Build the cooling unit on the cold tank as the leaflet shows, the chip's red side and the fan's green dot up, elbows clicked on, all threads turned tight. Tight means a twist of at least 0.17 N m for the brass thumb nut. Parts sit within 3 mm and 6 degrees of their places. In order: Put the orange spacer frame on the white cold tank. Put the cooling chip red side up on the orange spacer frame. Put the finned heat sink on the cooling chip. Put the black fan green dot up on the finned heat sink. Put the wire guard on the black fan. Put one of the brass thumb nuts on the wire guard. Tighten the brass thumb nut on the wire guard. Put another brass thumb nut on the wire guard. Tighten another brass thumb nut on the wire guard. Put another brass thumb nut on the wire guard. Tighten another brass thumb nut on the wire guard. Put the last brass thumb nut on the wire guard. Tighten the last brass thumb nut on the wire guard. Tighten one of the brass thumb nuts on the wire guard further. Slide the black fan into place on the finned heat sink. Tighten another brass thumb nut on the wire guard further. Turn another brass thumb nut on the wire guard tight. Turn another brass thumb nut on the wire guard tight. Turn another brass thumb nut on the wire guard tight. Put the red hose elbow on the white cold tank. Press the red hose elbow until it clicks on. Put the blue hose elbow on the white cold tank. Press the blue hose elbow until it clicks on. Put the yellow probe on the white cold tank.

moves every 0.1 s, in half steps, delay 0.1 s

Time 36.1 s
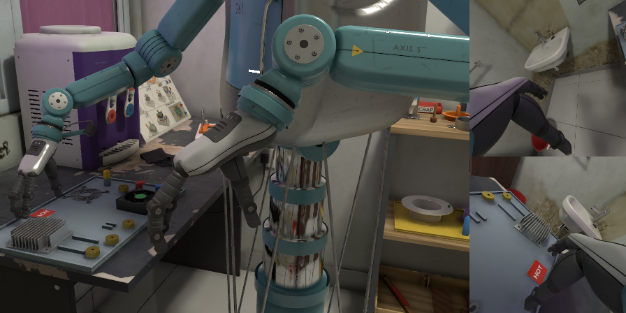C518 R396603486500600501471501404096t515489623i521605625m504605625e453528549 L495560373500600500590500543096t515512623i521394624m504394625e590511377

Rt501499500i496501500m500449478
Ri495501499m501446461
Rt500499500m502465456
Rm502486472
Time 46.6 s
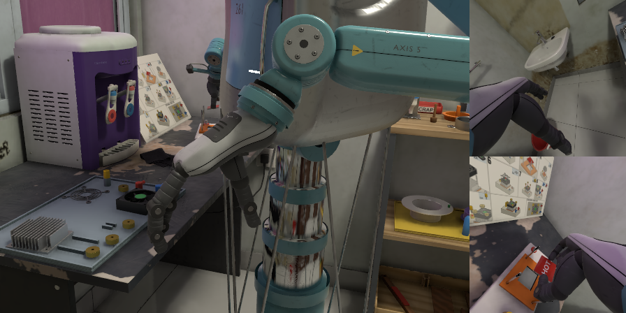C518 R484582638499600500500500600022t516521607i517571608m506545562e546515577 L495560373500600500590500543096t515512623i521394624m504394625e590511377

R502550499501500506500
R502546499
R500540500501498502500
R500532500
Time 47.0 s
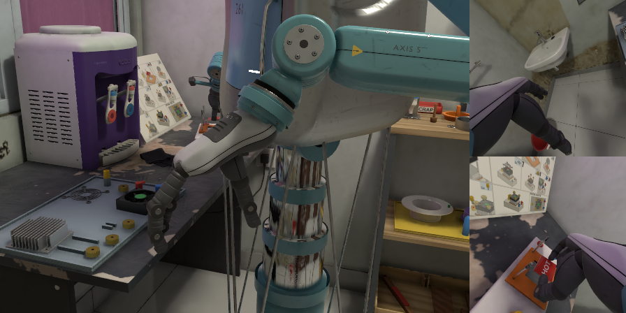C518 R484592637496600501500499600022t516521607i517571608m506545562e544520573 L495560373500600500590500543096t515512623i521394624m504394625e590511377

R500524500500500500500
R500512500
R500504500
hold
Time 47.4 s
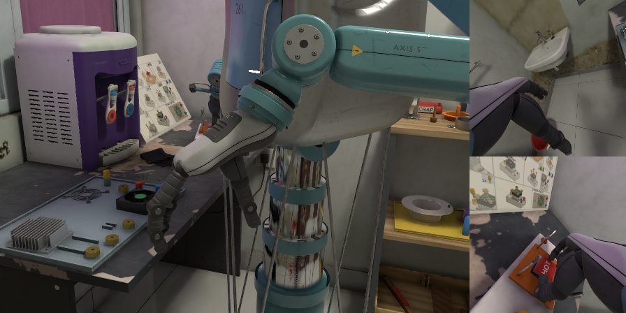C518 R484596637495600501500499600022t516521607i517571608m506545562e542522572 L495560373500600500590500543096t515512623i521394624m504394625e590511377

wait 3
R500502500500502500500
R501506502
R501508502
R500510500
R499512498
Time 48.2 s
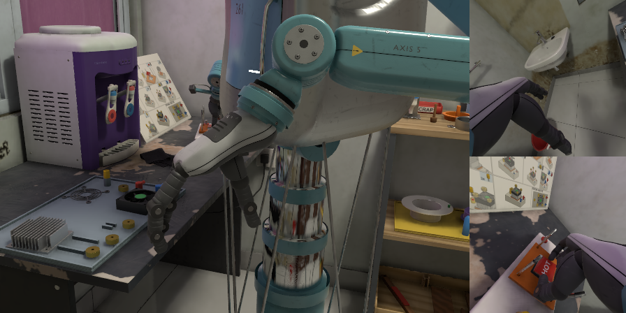C518 R484597638495600501501499600022t516521607i517571608m506545562e541522572 L495560373500600500590500543096t515512623i521394624m504394625e590511377

R499510498
R500508500
R500500500
hold
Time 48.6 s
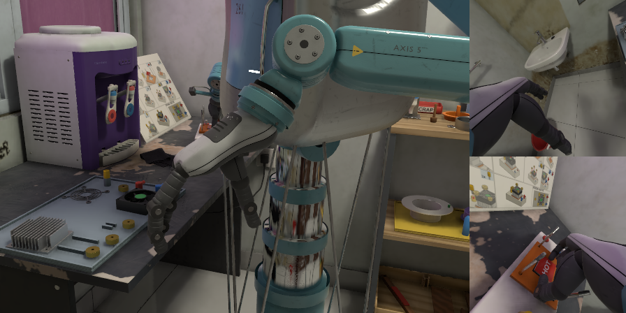C518 R484599638495600501500499600022t516521607i517571608m506545562e541523572 L495560373500600500590500543096t515512623i521394624m504394625e590511377

hold
hold
hold
hold
Rt500502499i501497499
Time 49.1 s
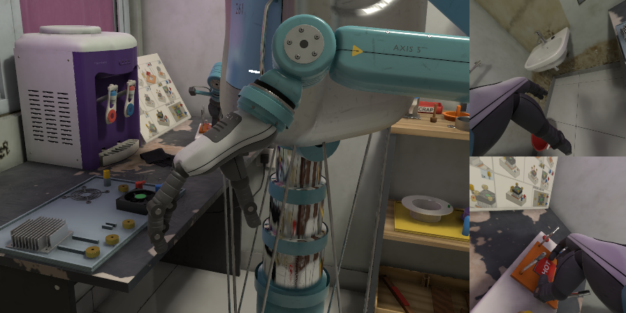C518 R484599637495600501501499600022t516521607i517571608m506545562e541523572 L495560373500600500590500543096t515512623i521394624m504394625e590511377

Rt500501500i500499500
Rt500499500i500501500
Rt500498500i500502500
Rt500497500i500503500
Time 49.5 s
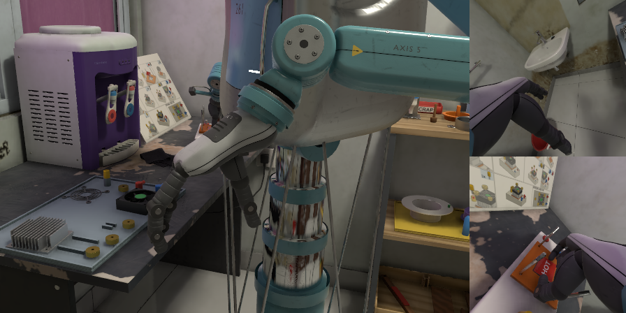C518 R484599637495600501501499600022t516521607i517571608m506545562e541523572 L495560373500600500590500543096t515512623i521394624m504394625e590511377

Rt500496500i499505500m500499504
Rm500498507
Rm500498508
Rm500500507
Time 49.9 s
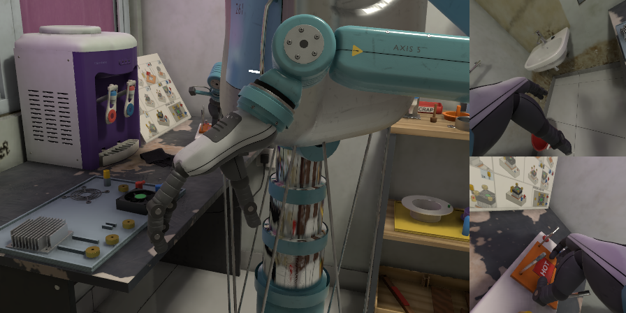C518 R484598637495600501501499600028t516517607i516576608m506543567e541523572 L495560373500600500590500543096t515512623i521394624m504394625e590511377

Rm500501505
R500498500
R500494500m500500502
R500492500
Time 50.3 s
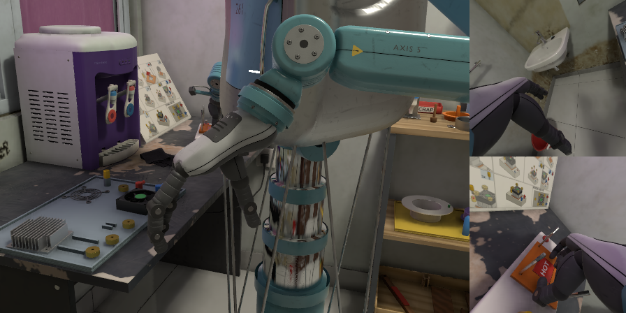C518 R484598637495600501501499600029t516516607i516577608m506544573e541523572 L495560373500600500590500543096t515512623i521394624m504394625e590511377

hold
hold
hold
R500488500
R500478500
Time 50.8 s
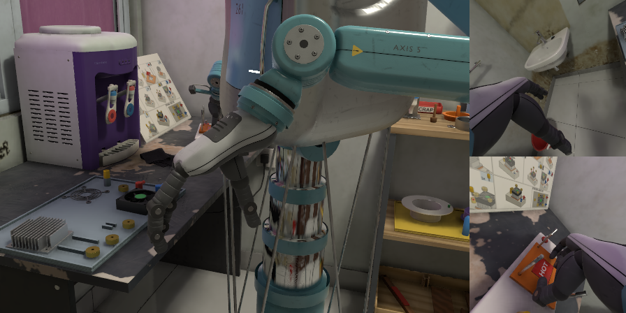C518 R484597637495600501501499600028t516516607i516577608m506543574e541523572 L495560373500600500590500543096t515512623i521394624m504394625e590511377

R502472499
R502472499
R500472500
R500470500
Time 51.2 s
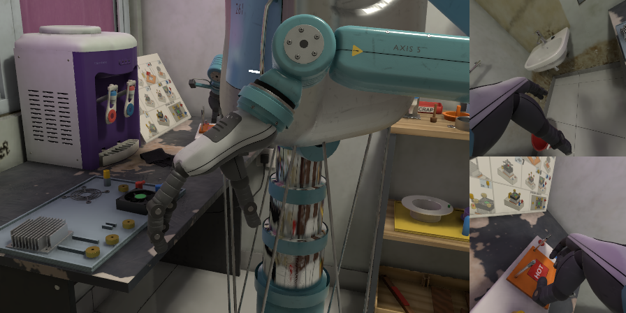C518 R484592637495600501500499600028t516516607i516577608m506543574e543521572 L495560373500600500590500543096t515512623i521394624m504394625e590511377

R497460499500498500500
R493452493500492500500
R476456473500480500500
R455464450498470501500e517476508
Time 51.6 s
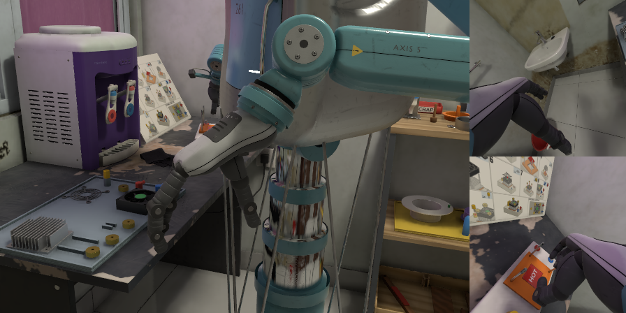C518 R483584637495600501498499600028t516516607i516577608m506543574e546517574 L495560373500600500590500543096t515512623i521394624m504394625e590511377

R445474438499464503500e511482507
R443482434501464502500e506488506
R444488431500464500500e501494506
R445490430500462500500
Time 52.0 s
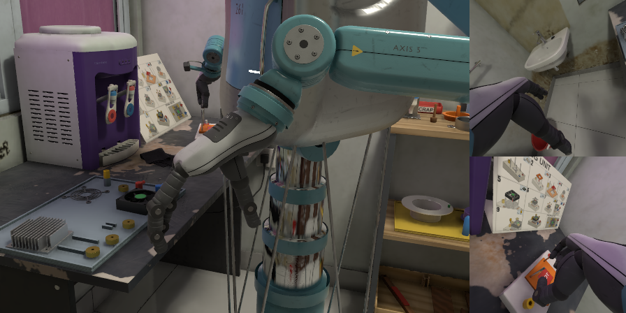C518 R473577624494600500474499597028t516516607i516577608m506543574e549514575 L495560373500600500590500543096t515512623i521394624m504394625e590511377

R447492429500462500500
R446494428498464501500
R446496428498464501500
R448498427500462500500
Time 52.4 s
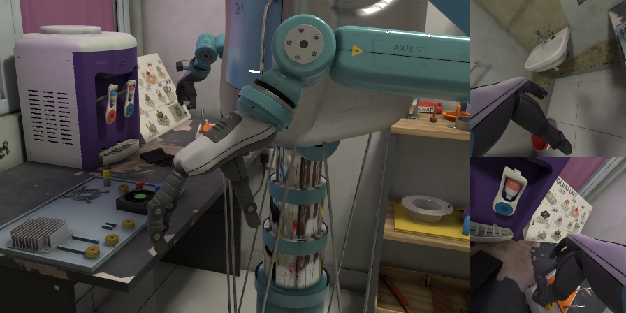C518 R461576609495600499449498586028t516516607i516577608m506543574e547514576 L495560373500600500590500543096t515512623i521394624m504394625e590511377

R449498426501462502500e479500523
R451498424499464503500e474502523
R452500426498464501500
R451500424500462500500
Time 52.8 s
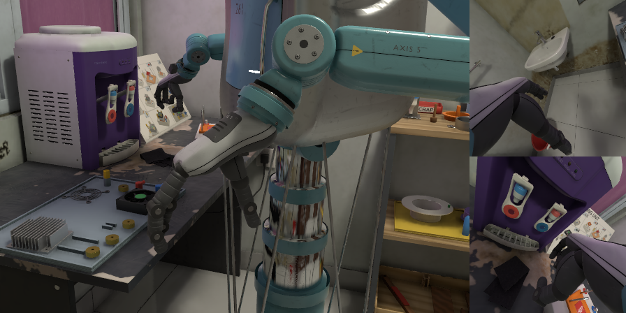C518 R450575593495600498427498569028t516516607i516577608m506543574e543515580 L495560373500600500590500543096t515512623i521394624m504394625e590511377

R453502423500462500500
R454502422500464500500
R456502421500464500500
R456502421500464500500
